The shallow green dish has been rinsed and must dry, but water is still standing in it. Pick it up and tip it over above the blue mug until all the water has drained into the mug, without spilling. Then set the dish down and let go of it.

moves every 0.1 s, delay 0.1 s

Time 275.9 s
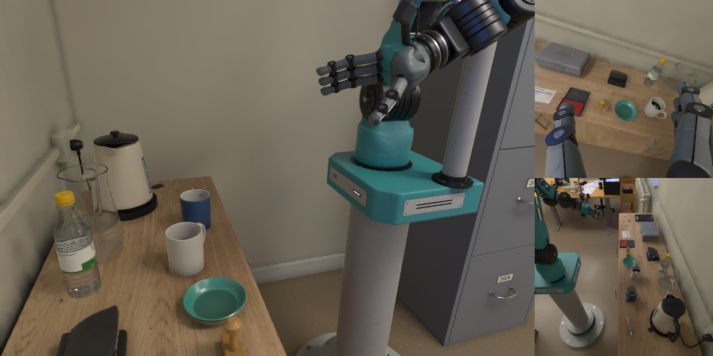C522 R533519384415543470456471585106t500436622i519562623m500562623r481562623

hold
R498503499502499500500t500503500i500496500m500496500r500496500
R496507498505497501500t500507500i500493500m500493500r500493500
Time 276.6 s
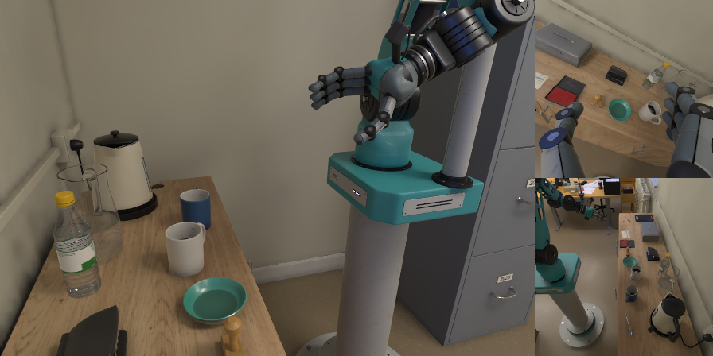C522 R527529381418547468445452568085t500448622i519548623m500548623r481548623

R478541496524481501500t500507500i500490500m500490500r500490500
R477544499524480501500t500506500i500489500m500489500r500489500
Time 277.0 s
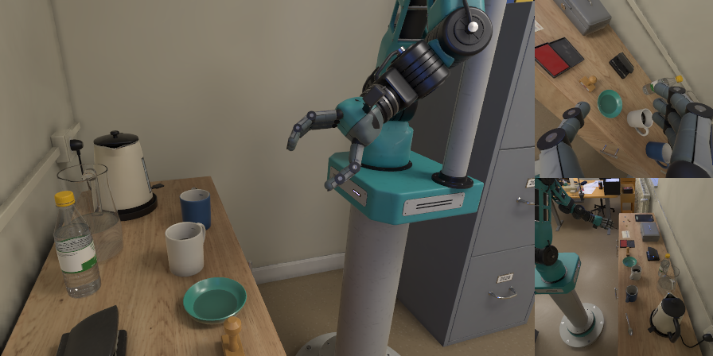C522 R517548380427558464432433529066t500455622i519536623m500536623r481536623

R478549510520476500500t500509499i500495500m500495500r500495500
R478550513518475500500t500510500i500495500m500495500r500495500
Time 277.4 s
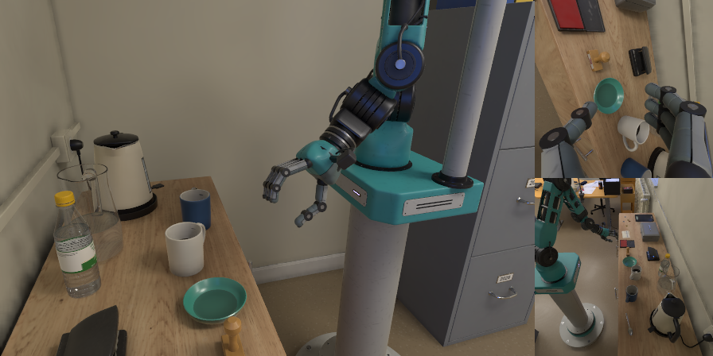C522 R508570385440568458431430485049t500465622i519529623m500529623r481529623

R475552529510476506500t500504500i500497500m500497500r500497500
R475550531507480509500t500514497i500491498m500491498r500491498
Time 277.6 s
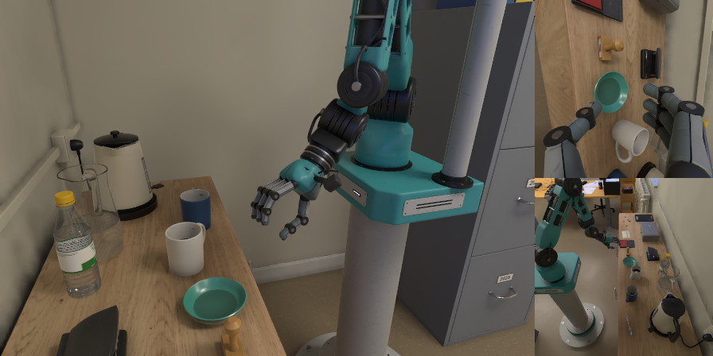C522 R503581391446569453438429467043t500469622i519527623m500527623r481527623

R479547530504486510500t500502500i500499500m500499500r500499500
R484545528502492509500t500501500
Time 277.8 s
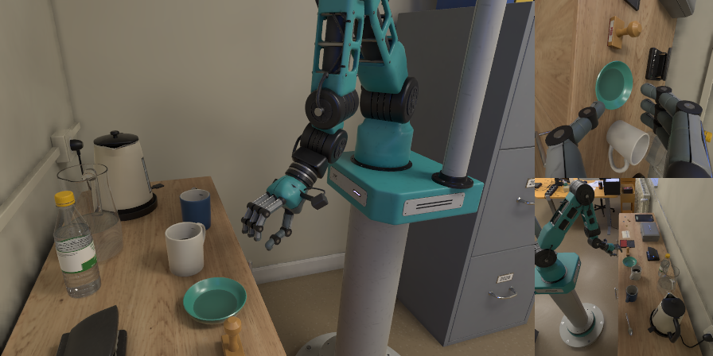C522 R498591398446567449447426459034t500474621i519523622m500523622r481523622

R491538521501496506500
R498528511500499503500
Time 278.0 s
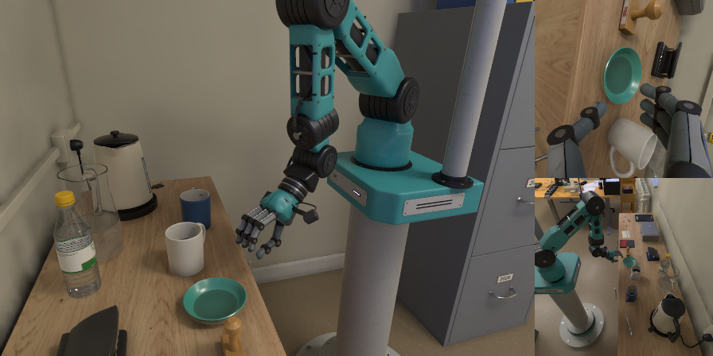C522 R495600403444565448452424457038t500473621i519526623m500526623r481526623

R501516504i500501500m500501500r500501500
hold
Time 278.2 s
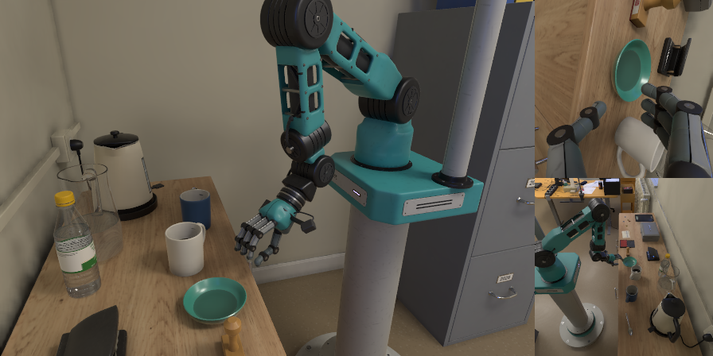C522 R496604404444564448452423457039t500473621i519526623m500526623r481526623

R500501500
hold
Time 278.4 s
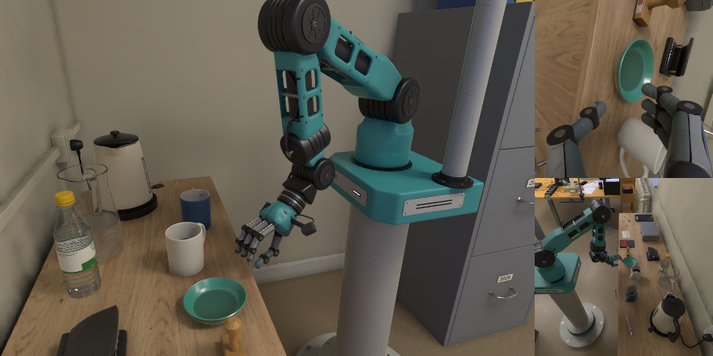C522 R496604404444564448452423457039t500472621i519526623m500526623r481526623

hold
R498505496501500501500t500503500i500497500m500497500r500497500
R495511491501499501500t500504500i500495500m500495500r500495500
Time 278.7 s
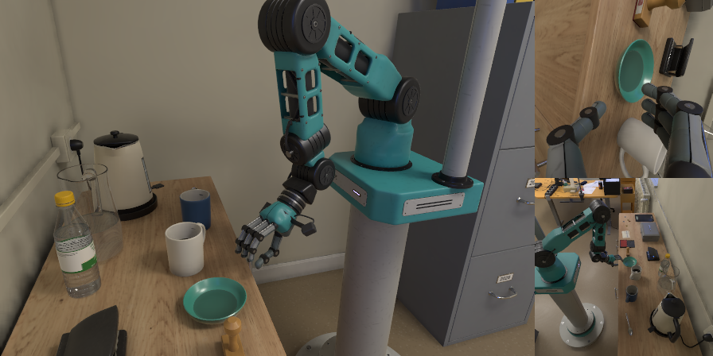C522 R495604404444564448453423457039t500472621i519526623m500526623r481526623

R492515488t500504500i500495500m500495500r500495500
R490516488t500504500i500495500m500495500r500495500
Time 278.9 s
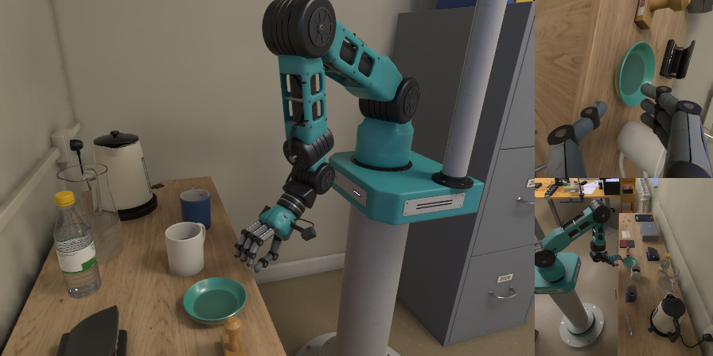C522 R494607401444564448454423456034t500475621i519523623m500523623r481523623

R491515487t500504500i500495500m500495500r500495500
R491513490t500504500i500495500m500495500r500495500
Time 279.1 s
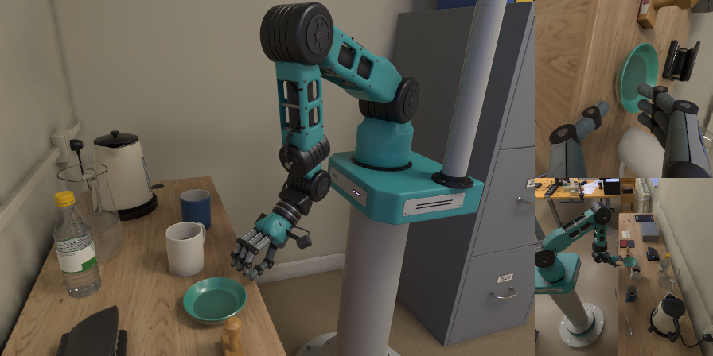C522 R492611398444564448454423456029t500477621i519521623m500521623r481521623

R492510493t500504500i500495500m500495500r500495500
R494507495t500504500i500495500m500495500r500495500
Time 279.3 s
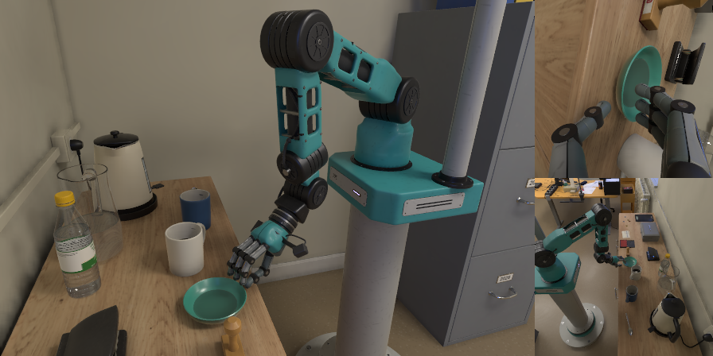C522 R490613397444564448454423456024t500479621i519518623m500518623r481518623

R496505496t500504500i500495500m500495500r500495500
R498504498t500504500i500495500m500495500r500495500
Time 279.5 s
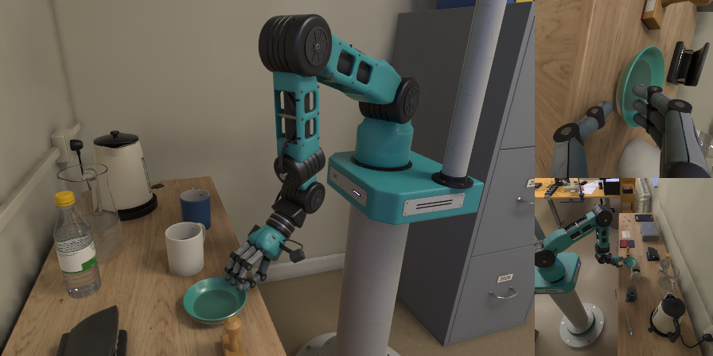C522 R489614395444564448453423456019t500481621i519515623m500515623r481515623

Rt500504500i500495500m500495500r500495500
R500501500t500504500i500495500m500495500r500495500
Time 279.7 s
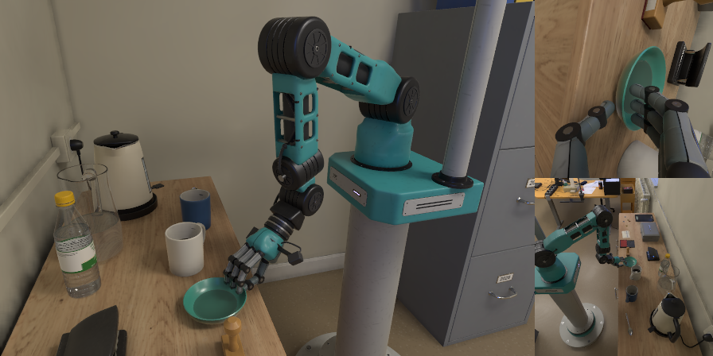C522 R489615395444564448453423456014t500483621i519512623m500512623r481512623

Rt500504500i500495500m500495500r500495500
Rt500504500i500495500m500495500r500495500
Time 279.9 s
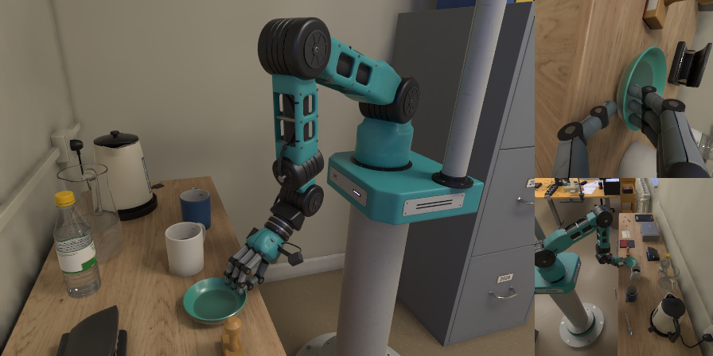C522 R489615395444564448454423456009t500485621i519510623m500509623r481509623

Rt500504501i500499500m500495500r500495500
Rt500499500i500498499m500499500r500499500
